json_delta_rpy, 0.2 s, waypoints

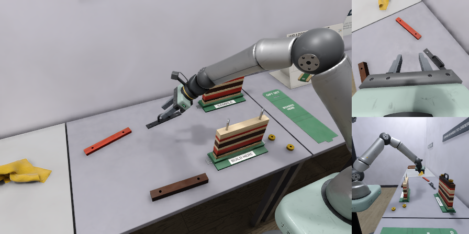R 588 407 174, 28 65 -70, 92 -40 -1, 46. Camera -69 631 777, 68 -28 -68, -39 -92 -1

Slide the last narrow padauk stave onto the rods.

{"arm": {"position": {"x": 28.3, "y": 40.9, "z": -21.0}, "rotation": {"roll": 0.2, "pitch": -0.5, "yaw": -2.5}}}
